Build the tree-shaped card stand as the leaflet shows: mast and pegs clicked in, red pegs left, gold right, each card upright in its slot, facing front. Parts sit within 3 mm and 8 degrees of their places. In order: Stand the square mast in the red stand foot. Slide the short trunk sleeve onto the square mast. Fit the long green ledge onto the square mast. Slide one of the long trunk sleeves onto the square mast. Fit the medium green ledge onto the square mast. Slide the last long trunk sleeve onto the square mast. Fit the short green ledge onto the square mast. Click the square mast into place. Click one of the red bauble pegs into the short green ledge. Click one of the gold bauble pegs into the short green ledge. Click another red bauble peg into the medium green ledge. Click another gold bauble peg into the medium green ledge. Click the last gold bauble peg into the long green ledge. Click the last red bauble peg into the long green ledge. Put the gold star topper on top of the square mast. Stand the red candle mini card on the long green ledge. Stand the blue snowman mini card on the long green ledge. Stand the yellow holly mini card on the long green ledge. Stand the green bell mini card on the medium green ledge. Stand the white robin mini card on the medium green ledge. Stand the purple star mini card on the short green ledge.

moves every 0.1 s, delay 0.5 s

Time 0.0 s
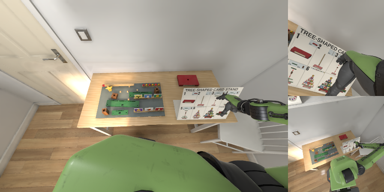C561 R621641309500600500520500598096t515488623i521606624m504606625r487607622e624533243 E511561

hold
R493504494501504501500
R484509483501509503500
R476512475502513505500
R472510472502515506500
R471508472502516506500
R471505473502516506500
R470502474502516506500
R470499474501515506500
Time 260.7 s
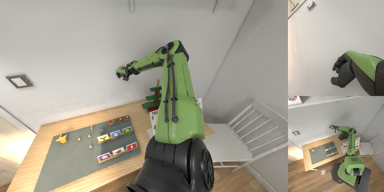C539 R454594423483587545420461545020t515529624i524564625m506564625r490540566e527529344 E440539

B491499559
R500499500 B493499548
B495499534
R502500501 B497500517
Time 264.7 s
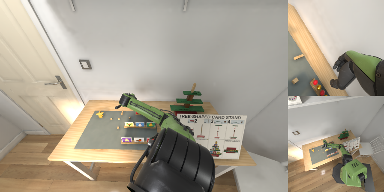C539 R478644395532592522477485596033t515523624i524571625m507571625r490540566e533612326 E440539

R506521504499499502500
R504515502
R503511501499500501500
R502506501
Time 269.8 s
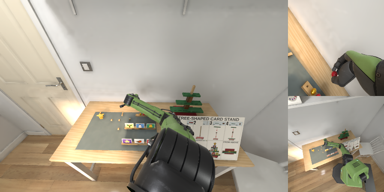C539 R485642406534592521490482598013t514532624i524561625m506559625r489543555e532608330 E440539

R526460517498517504500
R526461513498516504500
R526463508498515505500
R523469503497514505500
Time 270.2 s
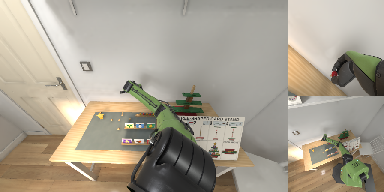C539 R493625417536592513513482597013t514532624i524561625m506559625r489543555e526599337 E440539

R515481501498509503500
hold
hold
hold
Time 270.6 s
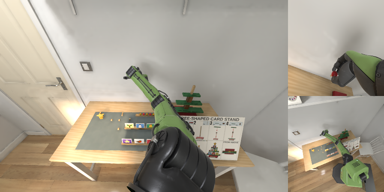C539 R503608423531595501538487592013t514532624i524561625m506559625r489543555e522588343 E440539

B500500496
B500500483
B500500466
R502499500 B500500450
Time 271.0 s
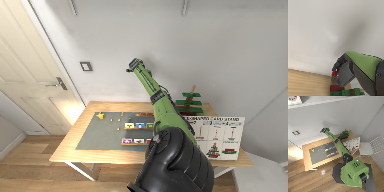C539 R507604423528596497545490589013t514532624i524561625m506559625r489543555e521585345 E440539

R503499500 B500500439
B500500434
R501500500 B500500434
B500500441
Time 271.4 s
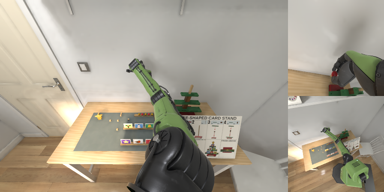C539 R507604423528596497545489589013t514532624i524561625m506559625r489543555e522585345 E440539

B500500451
R498500499 B500500466
B500500484
R497500499
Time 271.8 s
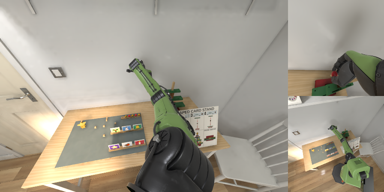C539 R508604423528596497545490589013t514532624i524561625m506559625r489543555e522585345 E440539

hold
Rt502511497
hold
hold
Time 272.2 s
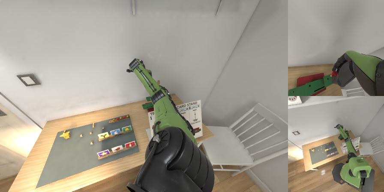C539 R507604423528596497545490589013t514532624i524561625m506559625r489543555e521585345 E440539

R515502502502502496500
R528506503503503492500
R523516503502503494500
R510524502501502497500
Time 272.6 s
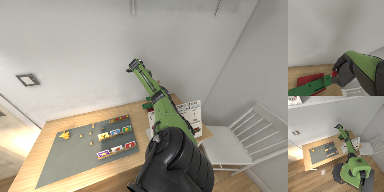C539 R507604423528596497545490589013t514532624i524561625m506559625r489543555e522585345 E440539

R501525500
R499520500
R500514500
R500510499
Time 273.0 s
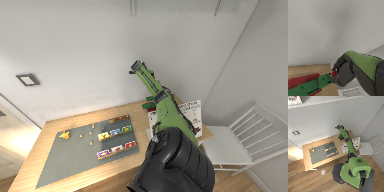C539 R515607424535594499547484587013t515532624i524561625m506559625r489543555e526585344 E440539

R500505499
hold
hold
R500499500501502501500
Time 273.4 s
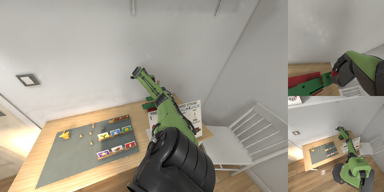C539 R516616425536593499548483586013t515532624i524561625m506559625r489543555e527589342 E440539

R500499501502503502500
Rt500511497i499492497
hold
hold
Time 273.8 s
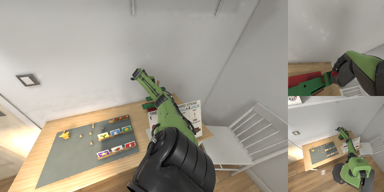C539 R516617424536593499548483586013t515532624i524561625m506559625r489543555e527589342 E440539

R500501499499500500500t501510498i499494498m501496499
R500502499t501508498i499495498m501497499
R499503499500499500500i499495499
R499503499500499499500
